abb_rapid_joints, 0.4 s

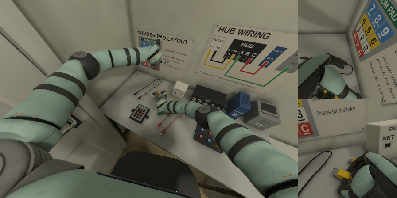R joints 72 2 -112 41 25 -54 -160, 628 40 1, 57 56 -60, 70 -71 0, 5, tips 15 26 90, 15 51 91, 5 36 60. L joints 87 33 -81 67 -139 67 -31, 689 52 225, 59 -62 -51, -23 -74 63, 81, tips 13 10 103, 18 -89 104, 3 -89 105. Torso joints 295. Base. Head 11 49. Camera 108 15 616, 59 13 -80, 19 -98 -1
T_ROB_R: MoveAbsJ [72.3,1.7,-111.7,41.2,24.9,-54.2,-159.9], vmax, fine, tool0;
T_ROB_R: g_MoveTo 5.0;
T_ROB_R: Set_thumb [14.7,25.9,90.0];
T_ROB_R: Set_index [15.0,50.5,91.5];
T_ROB_R: Set_middle [5.5,36.4,59.6];
T_ROB_L: MoveAbsJ [87.5,32.9,-80.8,67.2,-138.6,67.0,-31.3], vmax, fine, tool0;
T_ROB_L: g_MoveTo 80.6;
T_ROB_L: Set_thumb [12.7,10.3,103.3];
T_ROB_L: Set_index [17.8,-89.0,104.3];
T_ROB_L: Set_middle [3.4,-89.5,105.3];
Set_torso [295.4];
Set_base [0.0,0.0,0.0];
Set_head [11.0,48.7];

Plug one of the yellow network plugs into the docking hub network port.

T_ROB_R: MoveAbsJ [73.5,3.6,-110.9,45.3,25.6,-56.6,-159.2], vmax, fine, tool0;
T_ROB_R: g_MoveTo 0.0;
T_ROB_R: Set_thumb [15.8,37.0,84.9];
T_ROB_R: Set_index [17.0,39.5,85.3];
T_ROB_R: Set_middle [5.4,36.6,55.2];
T_ROB_L: MoveAbsJ [87.5,33.0,-80.9,67.4,-138.6,67.1,-31.1], vmax, fine, tool0;
Set_base [0.2,0.2,0.0];
